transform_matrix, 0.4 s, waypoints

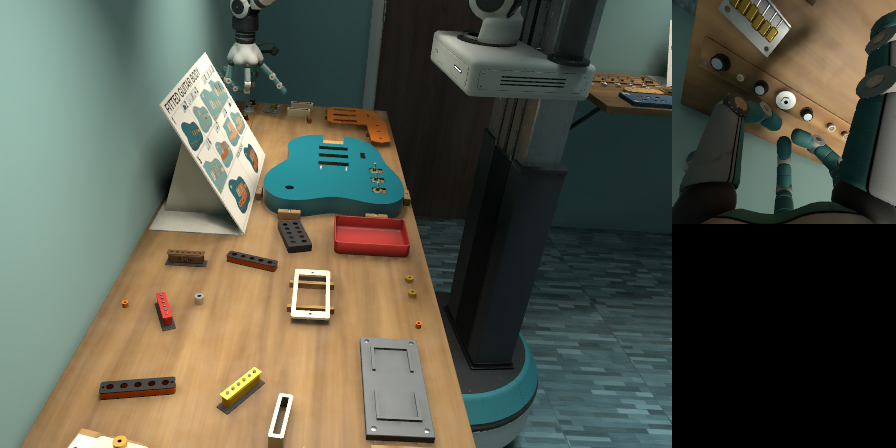R 655 -368 82, 0 0 -100, 47 88 0, 17, tips 0 -17 132, 112 -36 130, 10 13 132, -9 13 132, -112 -36 130. Base. Camera 602 1373 600, -13 -86 -49, -99 11 7
matrix: -0.882 0.470 -0.002 0.655 0.470 0.882 0.000 -0.368 0.001 -0.001 -1.000 0.082; gripper: 0.017; thumb: 0.000 -0.017 0.132; index: 0.112 -0.036 0.130; middle: 0.010 0.013 0.132; ring: -0.009 0.013 0.132; little: -0.112 -0.036 0.130
base: 0.000 0.000 0.000

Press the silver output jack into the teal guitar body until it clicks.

matrix: -0.878 0.478 -0.003 0.655 0.478 0.878 0.001 -0.368 0.003 -0.001 -1.000 0.075; gripper: 0.019; thumb: 0.000 -0.017 0.133; index: 0.113 -0.036 0.129; middle: 0.011 0.014 0.133; ring: -0.011 0.014 0.133; little: -0.113 -0.036 0.129
